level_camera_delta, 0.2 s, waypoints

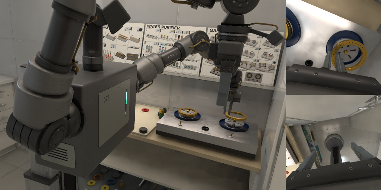R 196 153 532, 0 100 0, -36 0 -93, 110. L 496 469 1245, -1 100 0, 95 1 -32, 14. Base. Camera 631, 2 30 95, 100 -5 0

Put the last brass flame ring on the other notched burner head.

R498499500500500500500 L498505501500500499487 B500500500
